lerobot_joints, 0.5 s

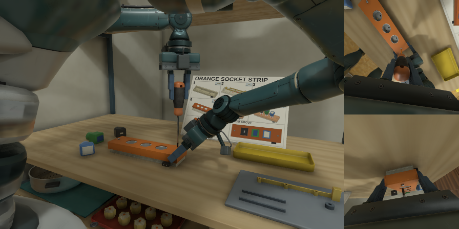R joints 56 48 -88 93 100 -35 -52, 460 -111 31, 14 66 -73, -98 21 1, 78. L joints 89 -7 -89 67 88 -91 -76, 461 -108 214, 1 1 -100, 50 -87 0, 33. Torso joints 449. Base. Camera -140 -244 281, 95 25 -20, 25 -97 1
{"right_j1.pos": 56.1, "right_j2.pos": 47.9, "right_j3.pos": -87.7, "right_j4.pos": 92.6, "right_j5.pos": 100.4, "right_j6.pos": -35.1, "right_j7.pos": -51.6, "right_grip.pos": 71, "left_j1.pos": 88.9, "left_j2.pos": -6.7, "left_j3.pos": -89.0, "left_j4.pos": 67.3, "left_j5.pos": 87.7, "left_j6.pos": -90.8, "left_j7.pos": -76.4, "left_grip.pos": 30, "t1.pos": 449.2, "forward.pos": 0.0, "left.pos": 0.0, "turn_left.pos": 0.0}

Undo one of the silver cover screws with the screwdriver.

{"right_j1.pos": 56.0, "right_j2.pos": 47.9, "right_j3.pos": -87.6, "right_j4.pos": 92.5, "right_j5.pos": 100.5, "right_j6.pos": -35.1, "right_j7.pos": -51.8, "right_grip.pos": 62, "left_j1.pos": 88.5, "left_j2.pos": -6.2, "left_j3.pos": -89.1, "left_j4.pos": 67.6, "left_j5.pos": 87.8, "left_j6.pos": -90.2, "left_j7.pos": -136.0, "left_grip.pos": 0, "t1.pos": 449.3, "forward.pos": -0.2, "left.pos": -0.1, "turn_left.pos": 0.0}
